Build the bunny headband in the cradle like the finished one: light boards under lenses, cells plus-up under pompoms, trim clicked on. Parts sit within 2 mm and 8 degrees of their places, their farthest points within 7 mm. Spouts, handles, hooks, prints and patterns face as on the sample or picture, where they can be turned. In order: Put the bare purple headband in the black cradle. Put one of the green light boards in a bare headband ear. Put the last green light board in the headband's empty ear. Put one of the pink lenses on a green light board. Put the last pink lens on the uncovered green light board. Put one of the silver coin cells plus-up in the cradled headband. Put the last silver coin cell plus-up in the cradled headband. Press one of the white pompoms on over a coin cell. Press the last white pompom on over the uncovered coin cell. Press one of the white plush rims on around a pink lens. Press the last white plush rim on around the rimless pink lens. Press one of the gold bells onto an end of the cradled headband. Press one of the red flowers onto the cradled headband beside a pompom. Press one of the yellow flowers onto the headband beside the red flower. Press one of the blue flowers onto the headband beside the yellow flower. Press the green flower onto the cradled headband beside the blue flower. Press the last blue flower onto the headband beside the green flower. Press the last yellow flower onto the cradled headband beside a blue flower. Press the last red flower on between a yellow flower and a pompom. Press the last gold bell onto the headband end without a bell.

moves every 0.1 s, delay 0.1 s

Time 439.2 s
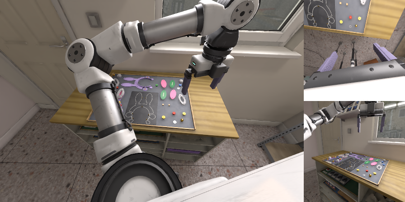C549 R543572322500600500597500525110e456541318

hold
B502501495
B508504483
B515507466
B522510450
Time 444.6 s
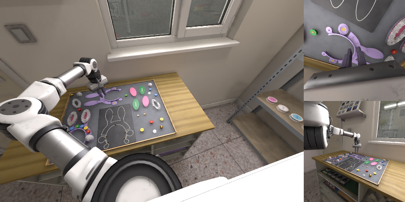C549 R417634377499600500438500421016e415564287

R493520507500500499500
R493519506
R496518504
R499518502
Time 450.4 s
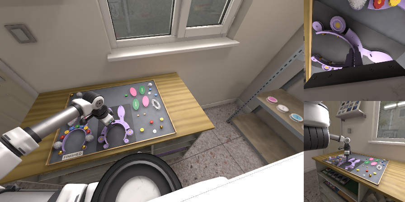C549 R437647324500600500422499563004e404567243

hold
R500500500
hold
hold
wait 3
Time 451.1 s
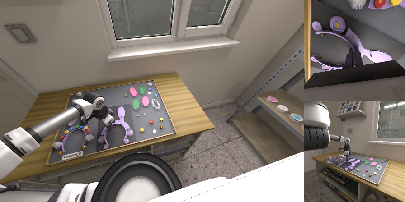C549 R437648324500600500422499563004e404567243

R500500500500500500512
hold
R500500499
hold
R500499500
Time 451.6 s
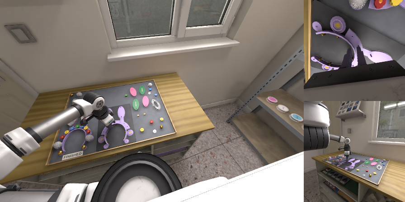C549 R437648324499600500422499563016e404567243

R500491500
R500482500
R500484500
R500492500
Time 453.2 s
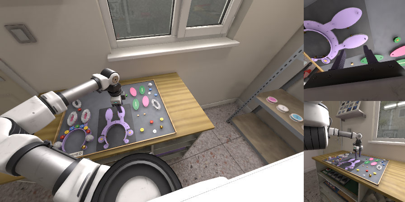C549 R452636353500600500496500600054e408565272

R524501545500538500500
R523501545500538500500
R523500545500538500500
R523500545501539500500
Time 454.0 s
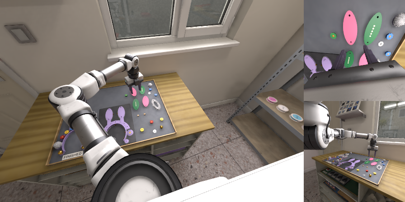C549 R472636391499600499587501549054e429572309

R518510535501531499500
R513510526501523500500
R507507514501512501500
hold
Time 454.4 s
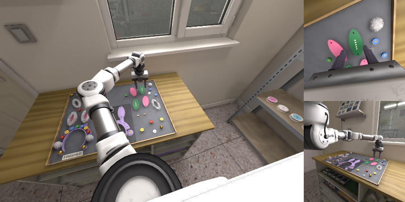C549 R479640404500600500599500510054e443576321

hold
R499499500500500500500
hold
R500500500
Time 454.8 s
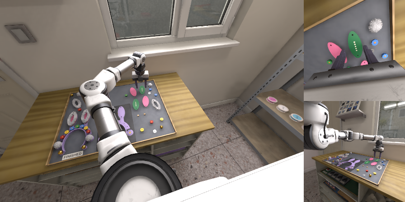C549 R479640405499600500600501509054e444577322

R500501500
R502508500501499499500
R504515501
R503517500501499500500
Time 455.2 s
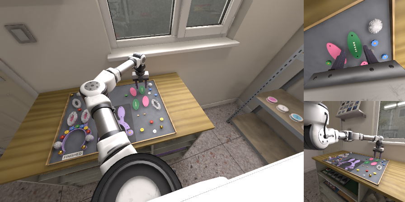C549 R480643405500600501600500510054e444578322

R501514500
R500508500
hold
hold
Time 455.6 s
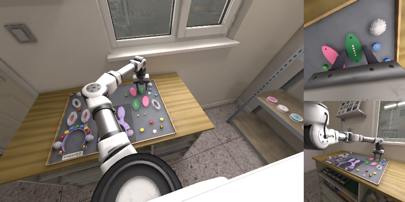C549 R481647405500600501599500510054e444580322

hold
R500500500500500500481
hold
hold
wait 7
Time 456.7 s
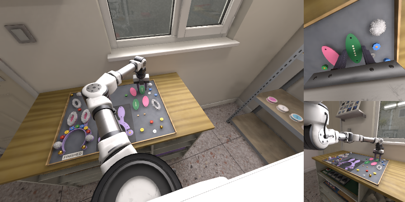C549 R481647405500600501599500510044e445580322

R500496500
R499488500
R497477496
R492469488500499500500
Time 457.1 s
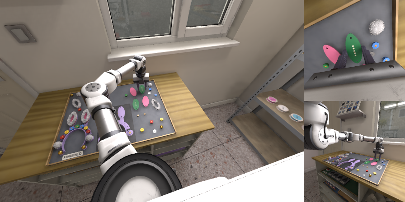C549 R480644405500600501599500510044e444579322

R486472476500498499500
R479485465500497499500
R475496458499497500500
R475499455499497500500
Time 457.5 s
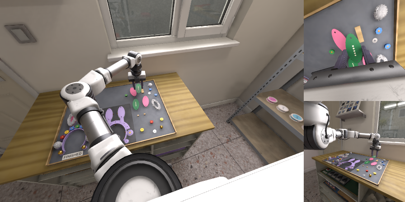C549 R474635394500600502599500513044e434573314

R475499455499497500500e466499461
R474500455499497500500
R474500455499496500500
R474500456500496499500
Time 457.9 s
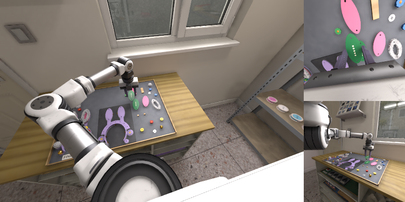C549 R463635375500600501598500518044e420572298

R475503456500497499500
R475508457499497500500
R479512462
R484514472499498500500
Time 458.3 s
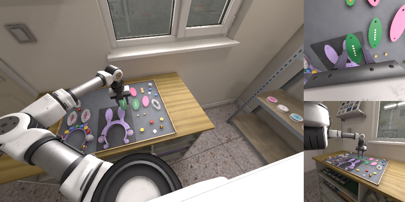C549 R451638355500600500597500523044e408571276

R491511483
R496506493
hold
hold
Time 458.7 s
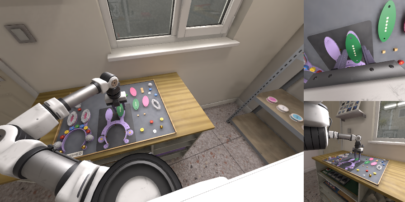C549 R449641351500600500597500524044e407572271

hold
R499504501
R499507501
R500509501
R500508500
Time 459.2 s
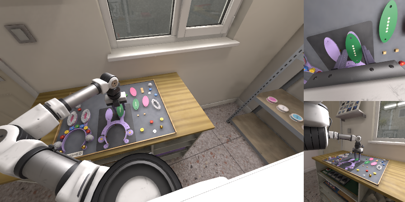C549 R448643351500600500597500524044e407574272

R500508500
R500508500
hold
hold
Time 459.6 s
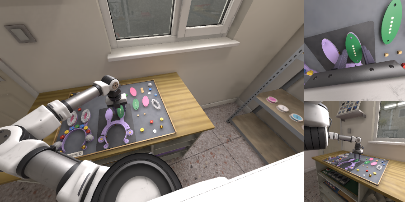C549 R448646351500600500597500524044e407575272

hold
R500500500501500500510
hold
R500500500500500500500
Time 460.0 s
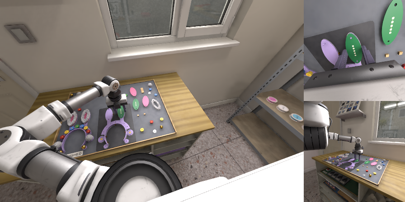C549 R448646351500600501597500524044e407575272

hold
R500499500
R500493500
R501485501
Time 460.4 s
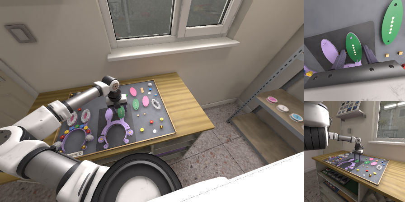C549 R448645351500600500597500524054e407575271

R507476506
R515473512500501500500
R525482519500503500500
R532494524500504500500
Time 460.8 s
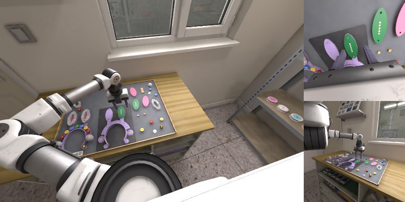C549 R453636355500600501597500523054e408571274

R535503527500504500500
R535508527500504500500
R528510522500503500500
R520509515500502500500
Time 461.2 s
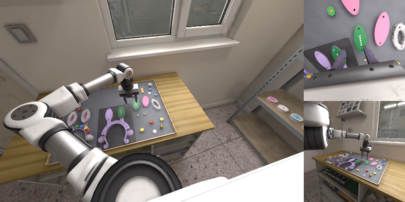C549 R467638365500600500599500517054e414571289

R510505507
hold
hold
R501510501
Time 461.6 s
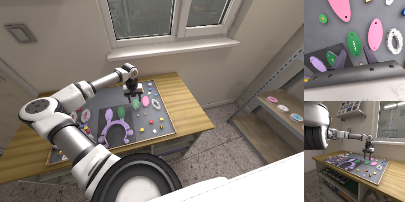C549 R471640368500600500599500516054e418572295

R501519501500501500500
R501521500
R500515500
R500508500
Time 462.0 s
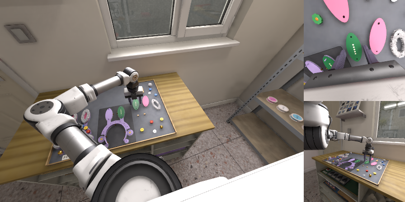C549 R471646368500600500599500515054e418575295

R500503500
hold
hold
R500500500500500500481
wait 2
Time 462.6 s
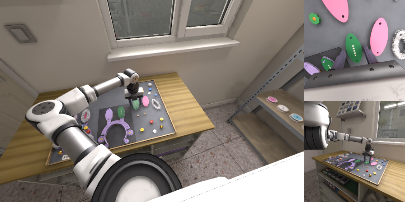C549 R471648368500600500599500515054e418576296

hold
hold
hold
R500495500
R500486500
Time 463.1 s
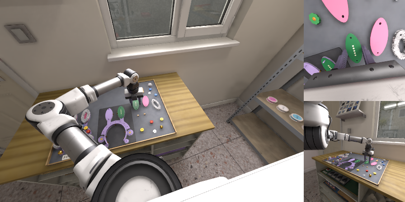C549 R471648368500600500599500515044e418576296

R494476497
R483470491500499500500
R470474484500498500500
R458486479500497500500
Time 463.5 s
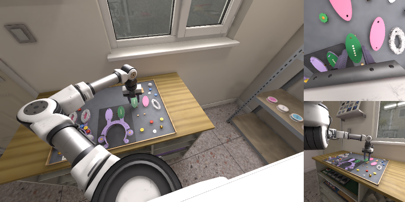C549 R468639367500600500599500516044e416572292

R452497475500497500500e480503458
R450500474500497500500e482505457
R450503473500497500500e485503457
R451507474500497500500
